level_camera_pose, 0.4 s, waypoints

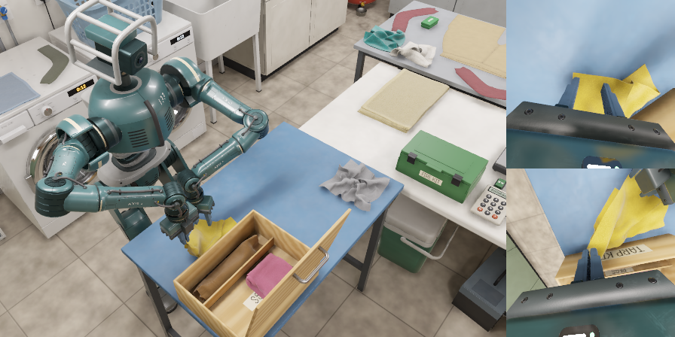R -254 1133 805, 1 100 0, 67 -1 74, 3. L -226 1267 976, 11 99 -4, 96 -12 -25, 41. Base. Camera 2084, -3 72 70, 100 4 0
R436783451501600500567499574003 L443817494511599496596488475041 B500500500

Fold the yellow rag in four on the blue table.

R436783451500600501568499574006 L443817494508600497596492474041
